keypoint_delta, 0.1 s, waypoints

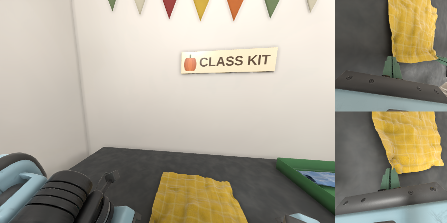R 199 338 173, -40 81 43, 14 -41 90, 2. L -66 337 213, 51 81 29, 85 -42 -31, 1. Base. Head 9 9. Camera 375, 0 15 99, 100 0 0

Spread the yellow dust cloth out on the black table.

R492511481510504501509508493 L502512478486507504493502500 B500500500 E500502
